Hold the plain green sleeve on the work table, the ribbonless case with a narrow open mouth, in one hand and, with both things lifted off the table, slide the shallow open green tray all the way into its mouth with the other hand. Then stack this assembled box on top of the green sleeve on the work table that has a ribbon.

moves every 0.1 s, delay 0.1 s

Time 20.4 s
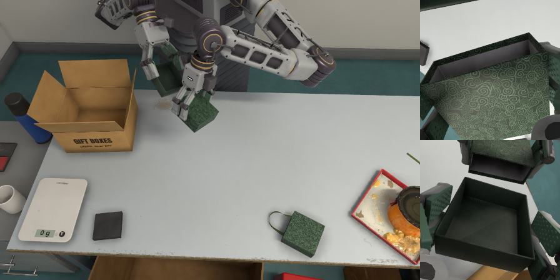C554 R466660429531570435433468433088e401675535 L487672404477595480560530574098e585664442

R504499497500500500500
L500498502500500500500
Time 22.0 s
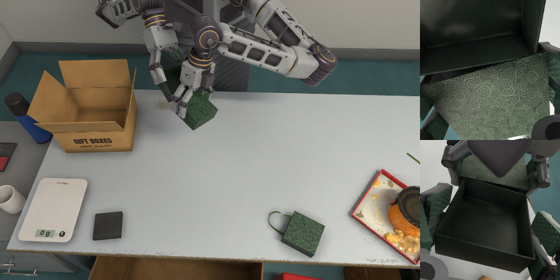C554 R473658423531567432430468436088e402671532 L486672405479596479562529573098e585661441

R496506502490495491500
R497507502491496492500
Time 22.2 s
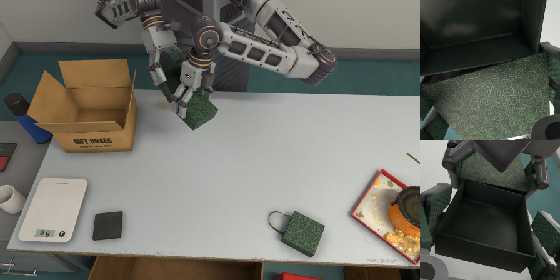C554 R472660423537560429430468436088e400677537 L486672405479595479561530573098e585662441

R500506503494497494500
R502504503497497497500
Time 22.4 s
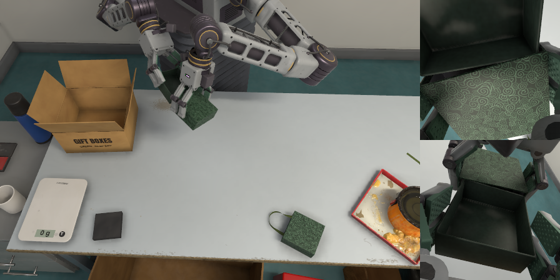C554 R471662424543553427430468436088e400681540 L486672405479596479561530573098e585662441

R502501499500495500500
R501499496503493501500
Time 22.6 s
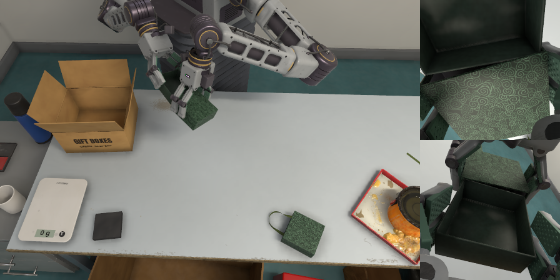C554 R471662424544551427430468436088e400682540 L486672405479595479562530573098e585662441

R502498494503492500500
R504499493502494500500
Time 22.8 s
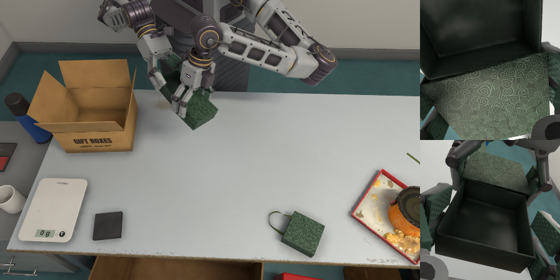C554 R472662422549554431435470430088e400679538 L486672405479595479562530573097e585662441

R508500490501496500500
R511501488
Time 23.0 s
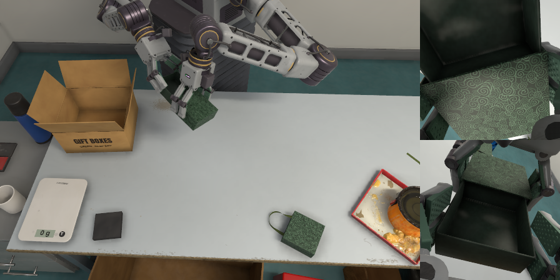C554 R472663420551554433437471428088e401679537 L486672405479595479562530573097e585662441

R511501490
R508501494
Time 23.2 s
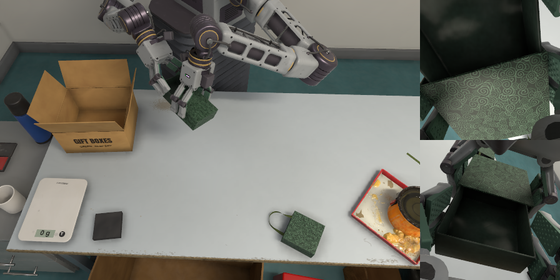C554 R475663417553555435439471426088e403677535 L486672405479595479561530573098e585662441

R504500498
hold
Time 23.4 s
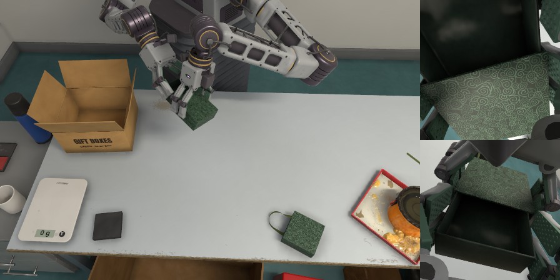C554 R477664416552555435439471427088e405677534 L486672405479595479561530573098e585662441

hold
R500498502500500501518
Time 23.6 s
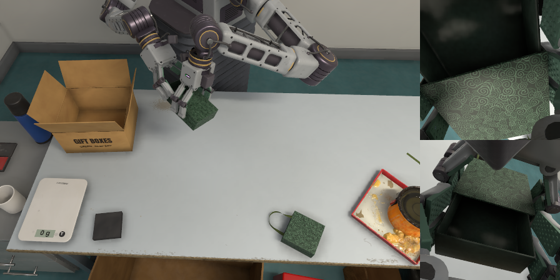C554 R477664415552554435439471427088e405677533 L486672405479595479561530573098e585661441

hold
hold
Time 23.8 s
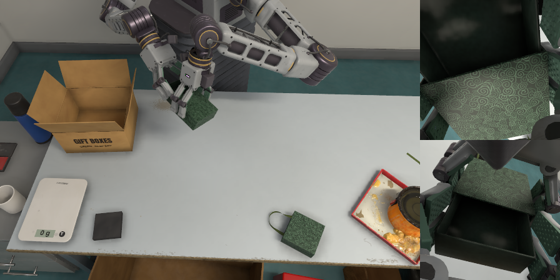C554 R477664415552555435439471427097e405676533 L486672405479595479561530573098e585661441

hold
R499499502
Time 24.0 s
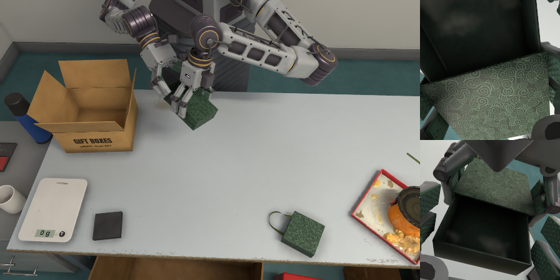C554 R477664415552555435439471427106e405676533 L486672405479595479561530573098e585662441

R496499504
R491500508
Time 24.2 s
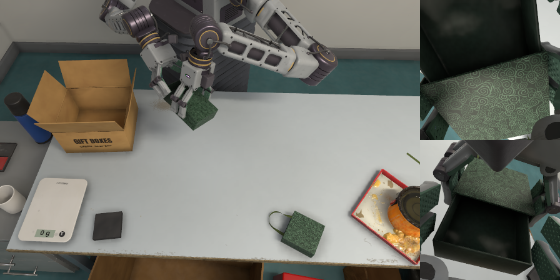C554 R477664415552555435439471427106e405676533 L486672405479596479561530573098e585662441

R484502514499500499500
R479503518e488513516
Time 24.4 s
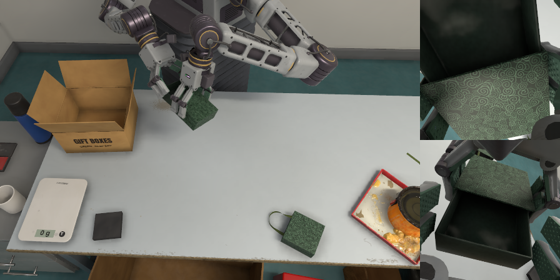C554 R475664417552555435439470427106e403677535 L486672405479596479561530573098e585662441

R476503519499500499500
R478503518
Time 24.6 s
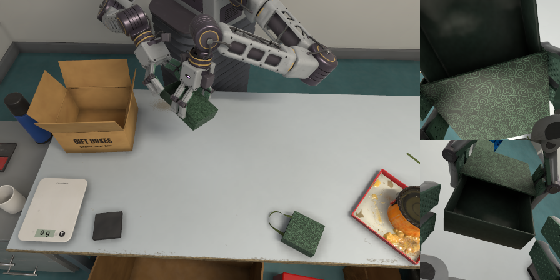C554 R470665420552554434438470427106e400680539 L486672405479595479561530573098e585662441

R483503514500500499500
R489502510
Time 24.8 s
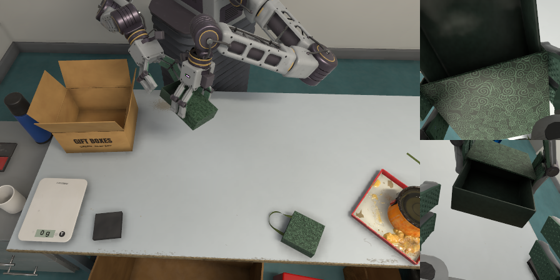C554 R465666424552553434438470427106e397682543 L486672405479595479561530573098e585662441

R495500505
R498498503
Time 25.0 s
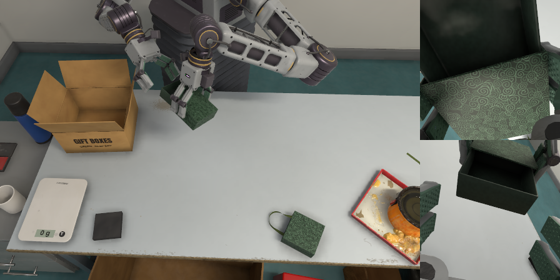C554 R463667426553553434438471427106e395684545 L486672405479595479561530573098e585662441

R500498502
R500498501500500500460
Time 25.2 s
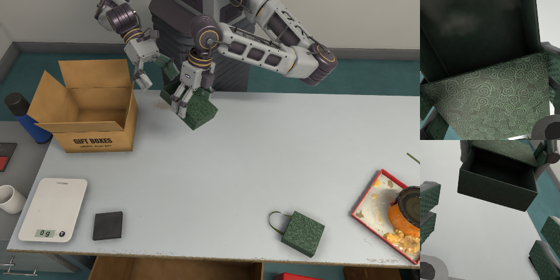C554 R462667426553553434438471427106e395684546 L486672405479596479561530573098e585662441

R500498501500500500460
R500498502499500500460
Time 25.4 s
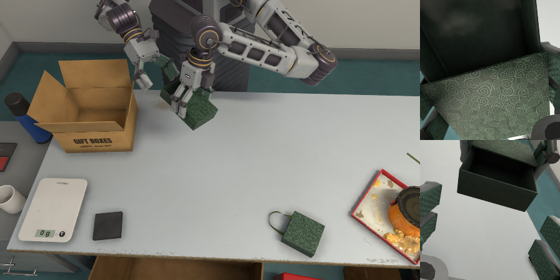C554 R462667426553553434438471427091e395684545 L486672405479596479561530573098e585662441

R500498502499500500460
R500499502500500500478
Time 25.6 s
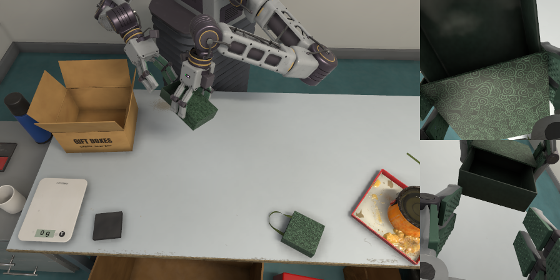C554 R462667426553553433438471427052e395684546 L486672405479596479561530573098e585662441

hold
R501498501
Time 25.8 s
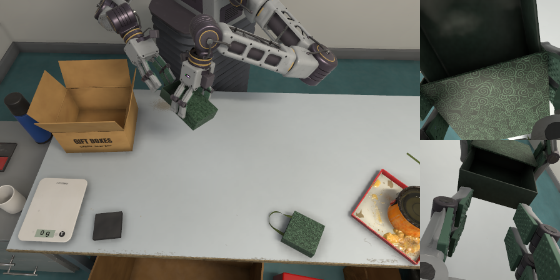C554 R462667426553553434438471427050e395684546 L486672405479595479561530573098e585662441

R504499497
R508501494
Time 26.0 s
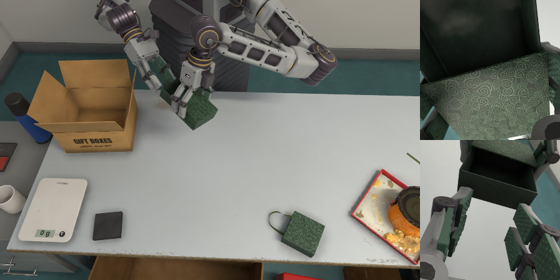C554 R462667426553553434438471427050e395684546 L486672405479595479561530573098e585662441

R513502490
R516503486
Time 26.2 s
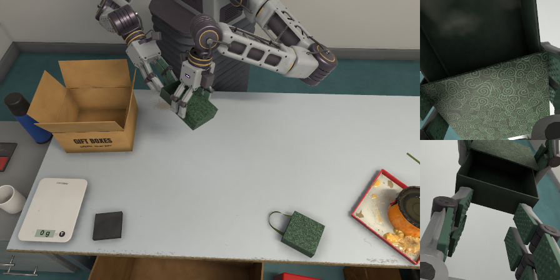C554 R465668424553553434438471427050e396683544 L486672405479596479561530573098e585662441

R518504484
R517504485e517498486
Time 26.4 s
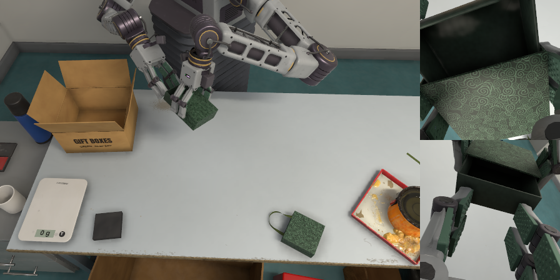C554 R469670419553553434438471427050e400682540 L486672405479596479561530573098e585662441

R515504487
R513503489
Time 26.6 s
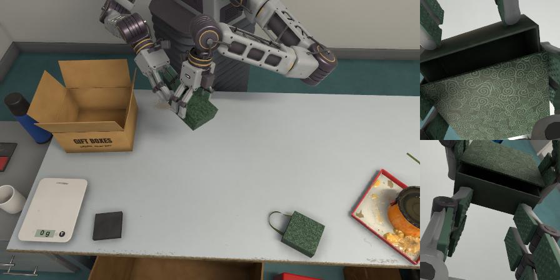C554 R473671416553553434438471427050e404682537 L486672405479596479561530573098e585662441

R510501492
R507500495
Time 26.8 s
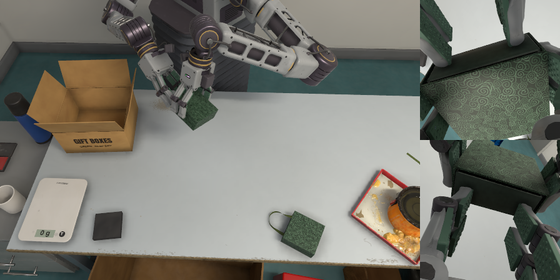C554 R475672413553553434438471427050e405681536 L487672405479596479561530573098e585662441

R505499498
R503499500
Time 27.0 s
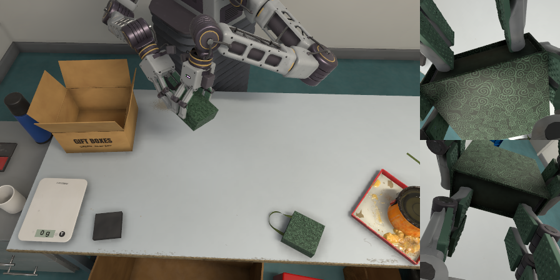C554 R475672413553553434438471427050e406681535 L487672405479596479561530573098e585662441

R499498504
R494496508
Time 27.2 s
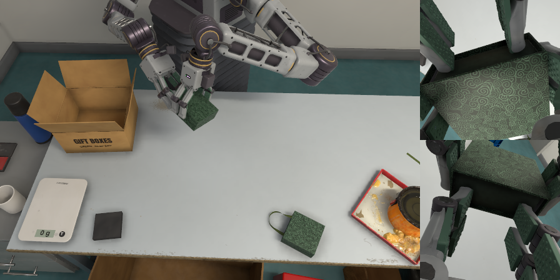C554 R475672413553553434438471427050e406681535 L487672405479595479561530573098e585662441

R487494514
R483493518
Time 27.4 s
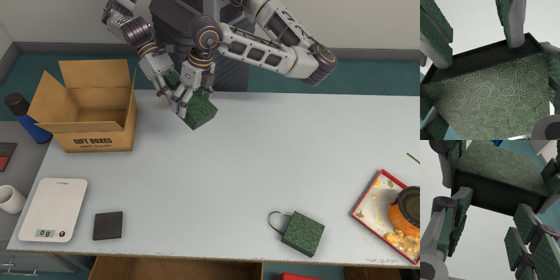C554 R474671415553553434438471427050e405681536 L486672405479595479561530573098e585662441

R485494517
R490495512
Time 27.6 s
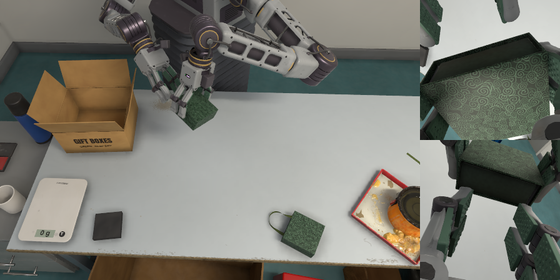C554 R470670419553553433438471427050e401682539 L486672405479595479561530573098e585662441

R495497507
hold
